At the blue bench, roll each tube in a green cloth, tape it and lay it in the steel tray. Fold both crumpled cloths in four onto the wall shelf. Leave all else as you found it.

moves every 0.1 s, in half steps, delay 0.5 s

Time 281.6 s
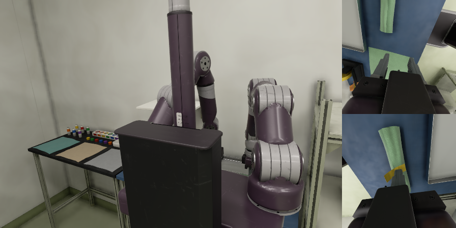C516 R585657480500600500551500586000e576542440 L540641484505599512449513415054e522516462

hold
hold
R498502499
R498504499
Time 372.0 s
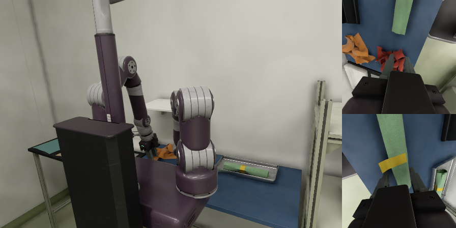C516 R517662499521591536546458579057e509549444 L468639519513597523451526417029e450517485

Re502502510
hold
hold
L500498497
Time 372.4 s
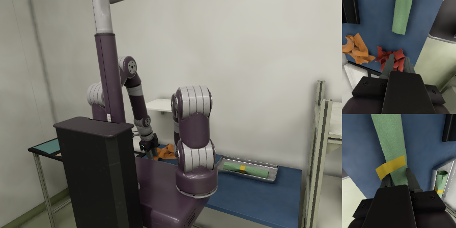C516 R518664501522591536546458578041e509551446 L468639519513597523451526417029e450517486

hold
hold
R501500498500500500496
hold
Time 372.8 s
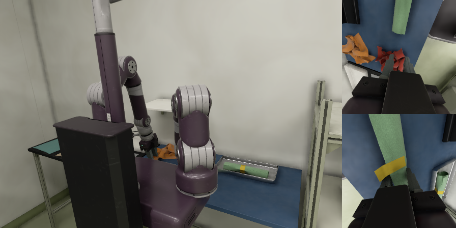C516 R519665502522591536546458578041e509551448 L468639519513597523451526417029e450517486

hold
hold
R500498497500500500496
hold
hold
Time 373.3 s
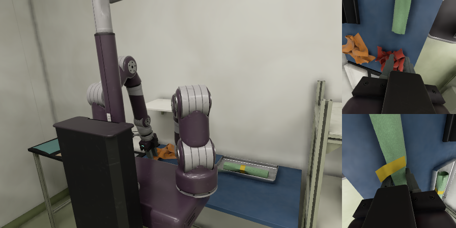C516 R519665502522591536546458578037e509551448 L468638519513597523451526417029e450517486

hold
hold
hold
hold
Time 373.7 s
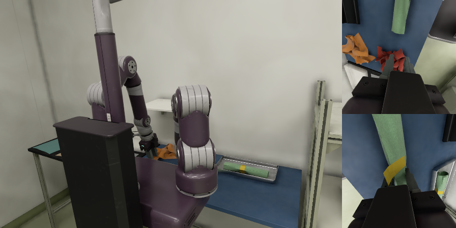C516 R519665502522591536546458578035e509551448 L468638519513597523451526417029e450517486

R500498500495500503500
R502496501489500507500
R503496503482500509500
R503496503477500512500
R503498503479500514500
R503498503480500512500
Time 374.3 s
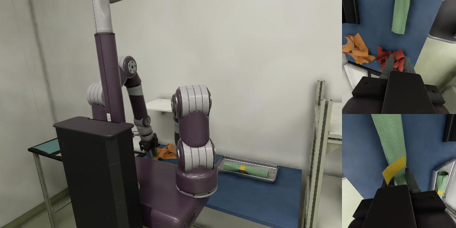C516 R519665502521591535546459579035e510551449 L468638519513597523451526417029e450517486

R503496503484500510500
R500496503485500509500
R502498501487500507500
R503500500489500507500
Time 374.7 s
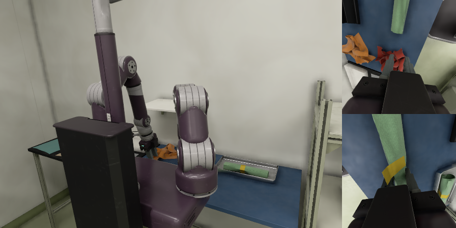C516 R519664502513597521549475584035e512544463 L468638519513597523451526417029e450517486

R502498501488500508500
R499498502482500513500
R499498502477498515500
R499498504476498517500
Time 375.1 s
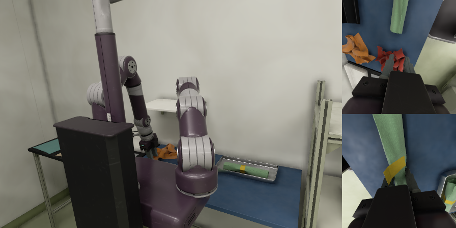C516 R520664503507599509550489586035e515541475 L468638519513597523451526417029e450517486

R500498503476500517500
R500498503477500515500
R502498501476500514500
R502500501475500516500
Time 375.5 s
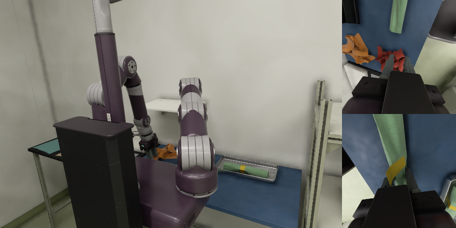C516 R520664503500600498551501586035e517542476 L468638519513597523451526417029e450517486

R502500501479500514500
R501502498484500510500
R501502496489500507500
R501502496495500503500
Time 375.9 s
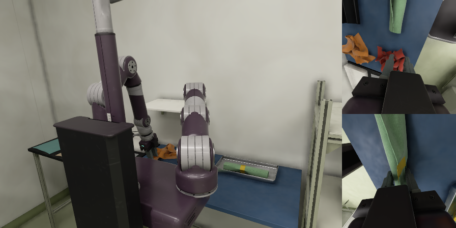C516 R520664504489597481549522584035e522547479 L468638519513597523451526417029e450517486

hold
R501500498
hold
hold
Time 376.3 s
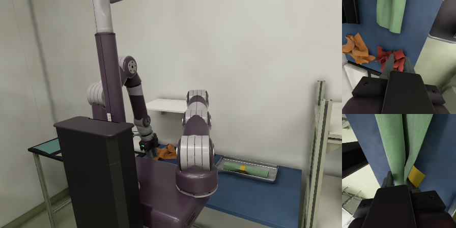C516 R520664504480592466546539580035e525555481 L468638519513597523451526417029e450517486

R500498497500500500508
R497494495498500499520
R498488493501500498500
R498484493504500498508
R498486493508500496500
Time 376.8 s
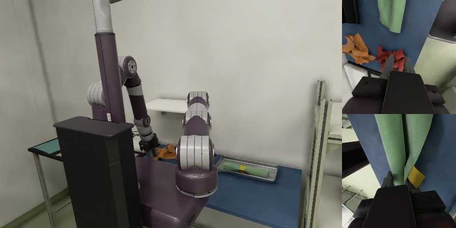C516 R520665504480591465546540579035e526557482 L468638519513597523451526417029e450517486

R497488495512500492508
R494492495517500488500
R491494495521500486505
R489496494523500488500
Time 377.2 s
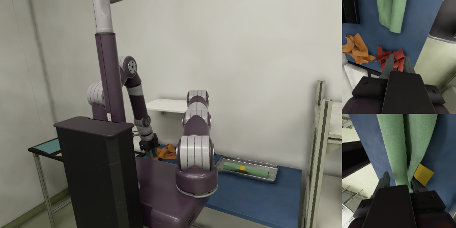C516 R520663504480592466546540580063e525556481 L468639519513597523451526417029e450517486

R491498495523500488503
R490502497521500486500
R487502500521500486500
R490502500519500489500
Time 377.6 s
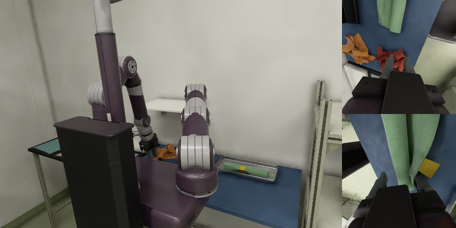C516 R519661503486596475548528583076e523549479 L468638519513597523451526417029e450517486

R493500499513500493500
R496500499
hold
hold
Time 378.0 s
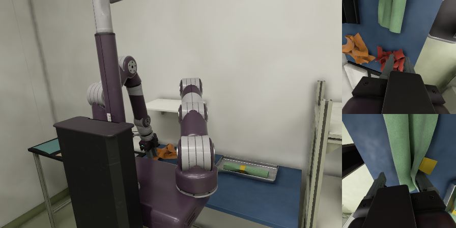C516 R516662502496600492550509586079e518542476 L468638519513597523451526417029e450517486

hold
hold
hold
hold
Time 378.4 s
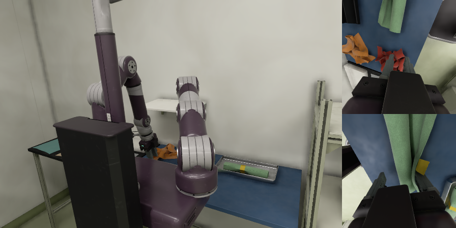C516 R515662503500600500550500586079e515540475 L468638519513597523451526417029e450517486

hold
hold
R501498496504500498503
R501496493508500493500
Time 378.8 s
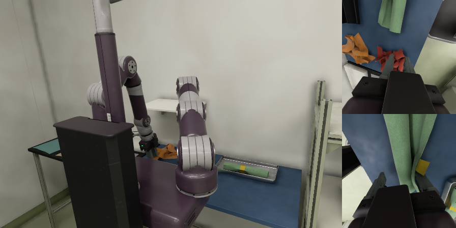C516 R515662503500600500550500586079e515540475 L468638519513597523451526417029e450517486

R500494490510500490500
R496492489513500493500
R493492487512500494500
R490492487508500496500
R491494485505500497503
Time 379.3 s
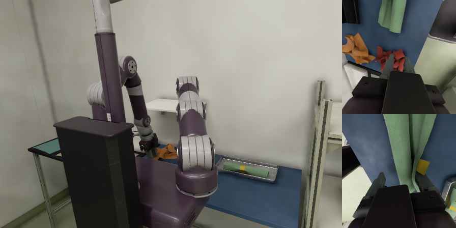C516 R515662502502600502550497586082e514539475 L469639519513597523451526417029e450517486

R493496484
R492496481501500498500
R492498481
R494498485
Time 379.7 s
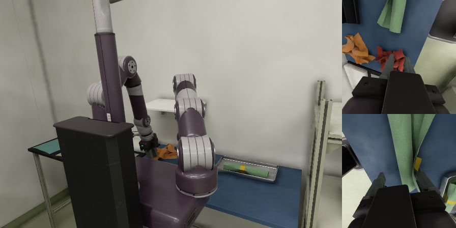C516 R514661501506599510550489586082e512537473 L468638519513597523451526417029e450517486

R496500489
R498500493
hold
hold
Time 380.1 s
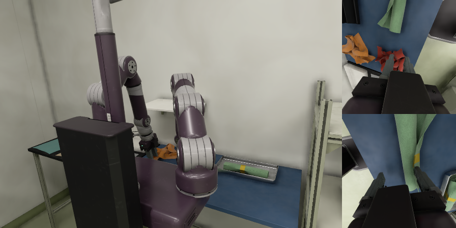C516 R512660497507599512550486586085e509536469 L468638519513597523451526417029e450517486

R500498497
hold
R503496497500500500494 L506498502499500502497
R505490497 L517500508496500502497
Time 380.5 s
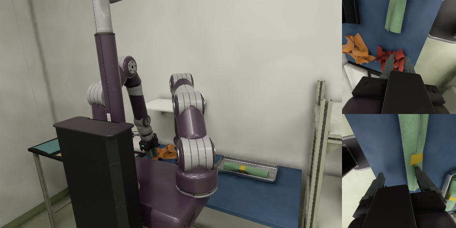C516 R511660496507599512550486586085e509536468 L468639519513597523451526417029e450517486

R510482500502500501491 L530504514495500503495e516512505
R516476503 L543508519495500503500
R521476506500500500490 L552510521495500503494
R521482512 L556512522492500504500
R523490519500500500480 L559516522492500504495
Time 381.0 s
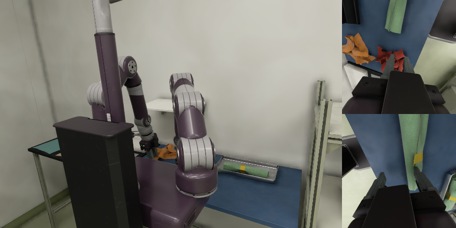C516 R512659496507599511550486586079e509535468 L470639520512597521451525416026e451517486

R527496530 L563520520
R531498541500500500480 L565526519499500502500
R537500550 L567532518497500500500
R537500553500500500480 L564534516498500499490
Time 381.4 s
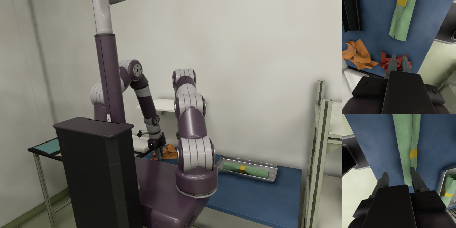C516 R515655497507599512550486586060e511532468 L479641524509598517451520415015e456520488

R534502550 L557536512498500499500
R527508540501500498500 L544540509
R520518529 L532542508
R512528520 L521542506
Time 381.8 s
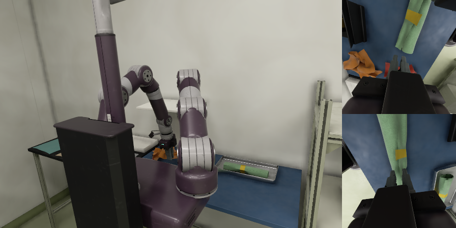C516 R521655505507599512550487586020e515533470 L492646529507599513450515415010e465527494

R507532513 L515540504
R505532507 L507536501
R500526500 L500528497
R497520495 L497520495
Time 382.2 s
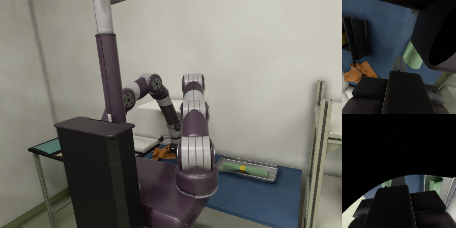C516 R528657516507599511550487586000e521539474 L504656532506599512450513414000e475539499

R497512495 L497512495
R497508495 L497506495
hold
hold
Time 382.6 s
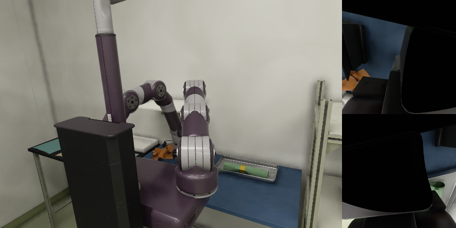C516 R530664518507599511550487586000e522546477 L506664533507599512450514414000e478546501

L500498497
hold
hold
hold
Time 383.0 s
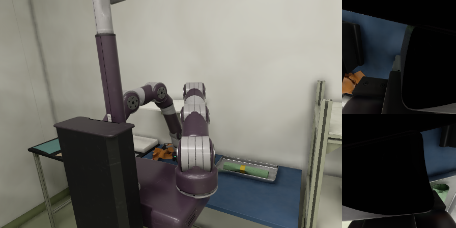C516 R529666517507599512550486586000e521547478 L505666532507599512450514414000e479547501

L501498498
R500498497
L500498497
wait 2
R497498495 L498500493
R495500491 L494500488
R493500487 L491500482
R491500482 L488498480
R493498484 L489498481
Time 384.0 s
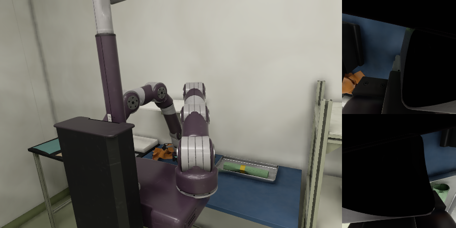C516 R529666517507599512550486586000e521547478 L506666532507599512450514414000e479547501

R493496487 L490498484
R494494488 L494494488
R495490491 L496488492
R495484491 L495482491
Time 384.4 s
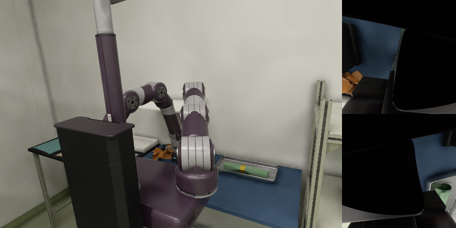C516 R528667515507599512550486586000e521546478 L504667530507599512450514414000e479547501

R495480491 L495480491
R494480488 L496480489
R494482488 L494482488
R493484487 L493482487
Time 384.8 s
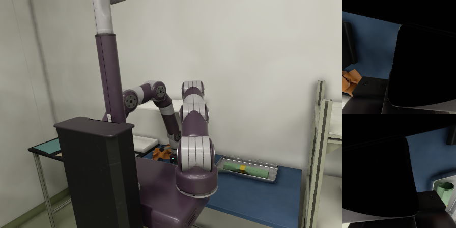C516 R527666513507599512550486586000e520545477 L503666527507599512450514414000e478545499

R491484485 L491486485
R491488482 L491488485
R491492482 L491492482
R491494482 L489494481
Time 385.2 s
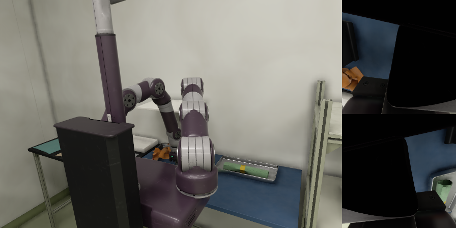C516 R526662511507599512550486586000e519542475 L502662525507599512450514414000e477542497

R489496481 L489496481
R488498480 L489498481
R488500480 L489498481
R491500485 L491498485
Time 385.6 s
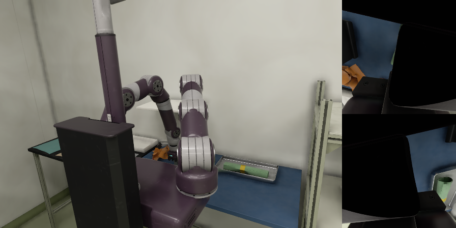C516 R524659508507599512550486586000e518538473 L500659522507599512450514414000e475538495

R494498488 L494498488
L496500492
hold
hold
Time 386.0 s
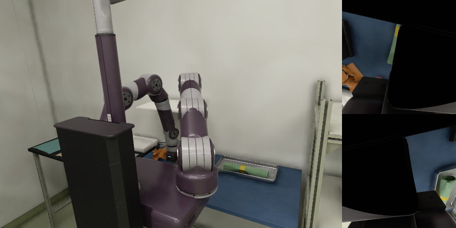C516 R522659504507599512550486586000e517537472 L498659519507599512450514414000e475537493

hold
R501490496 L498488499502500501510
R502478494497500500500 L497478497503500500500
R508468491496500502500 L495470496505500497500
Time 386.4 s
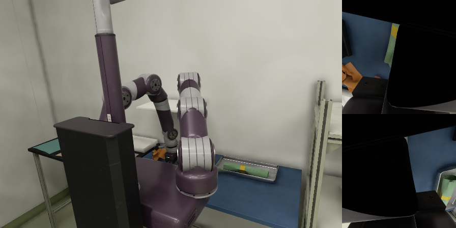C516 R521659503507599512550486586000e516536472 L497659517507599512450514414000e474537492

R513464487495500503510 L494468495505500497514
R519466477493500505508 L493470497508500496500
R525470466493500505509 L491474495508500496517
R532472454493500505500 L491478492509500495500
R540476440492500504506 L488480490509500495503
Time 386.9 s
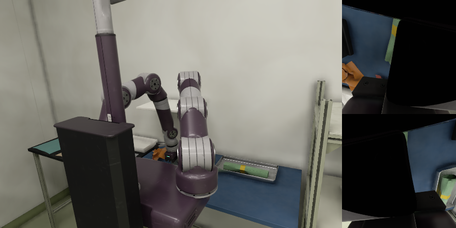C516 R521656502507599511550487586000e517533470 L497656517508599513450515415000e472534490

R548480428492500504500 L483482489508500496500
R551482421493500502500 L483488489508500496500
R545488428494500501500 L486494492507500495500
R535494444494500501500 L488496493505500497500
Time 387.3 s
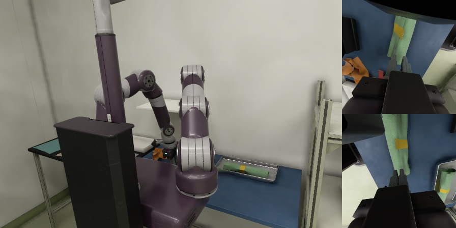C516 R526649497504600506550493586012e522526465 L495650517511598519451522416017e465531483

R519498469
R506500489498500499503 L497500497500500500503
hold
hold
